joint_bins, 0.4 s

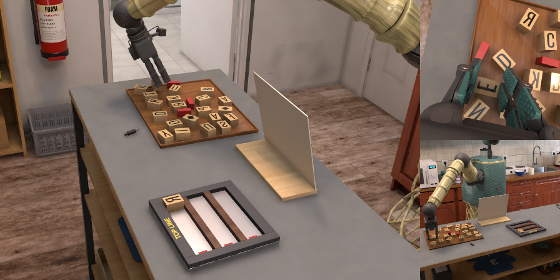R joints 125 29 -41 69 7 -75 -36, 583 -817 62, -40 12 -91, 28 96 1, 41. Torso joints 586. Base. Camera 1303 588 752, -47 -72 -51, -85 53 4

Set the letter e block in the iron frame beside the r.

136 110 125 142 143 121 156 70 128 128 128 128
